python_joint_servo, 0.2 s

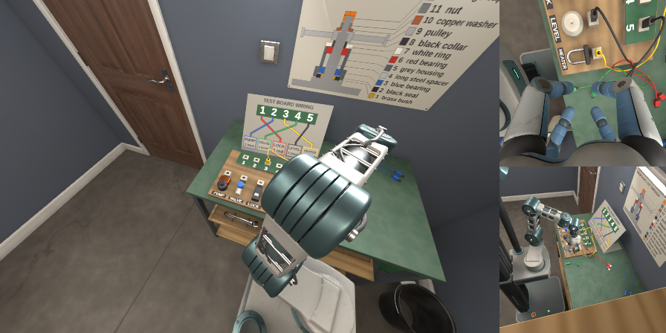R joints -77 106 -1 115 -7 67 32, 371 37 171, 0 5 -100, 58 -81 -4, 50, tips 0 -35 158, 34 0 157, 0 35 157, -34 0 157. Torso joints 561. Base. Head 20 52. Camera 11 188 706, 58 21 -79, 33 -94 0
arm.servo_j([-1.352, 1.848, -0.019, 2.011, -0.117, 1.168, 0.563])
arm.gripper.move(0.050)
arm.move_thumb(0.000, -0.035, 0.158)
arm.move_index(0.034, 0.000, 0.157)
arm.move_middle(0.000, 0.035, 0.157)
arm.move_ring(-0.034, 0.000, 0.157)
torso.move(0.561)
base.move(0.000, 0.000, 0.000)
head.move(0.341, 0.909)

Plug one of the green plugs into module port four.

arm.servo_j([-1.363, 1.773, 0.034, 1.950, 0.026, 1.216, 0.311])
arm.move_thumb(0.000, -0.034, 0.157)
arm.move_middle(0.000, 0.034, 0.157)
